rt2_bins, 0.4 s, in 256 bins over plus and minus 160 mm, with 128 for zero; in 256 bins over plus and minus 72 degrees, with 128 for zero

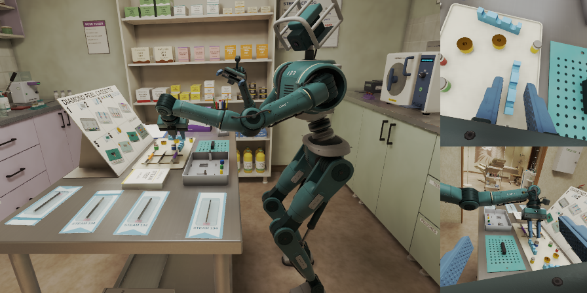R 379 -119 269, 31 95 -7, 88 -25 41, 110. L 608 165 65, -6 -67 -74, -100 9 0, 28. Base. Camera 447 1217 367, -1 -95 -32, -100 2 -3

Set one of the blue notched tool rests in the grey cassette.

0 128 128 128 128 128 128 0 125 109 103 132 128 128 191 128 128 128
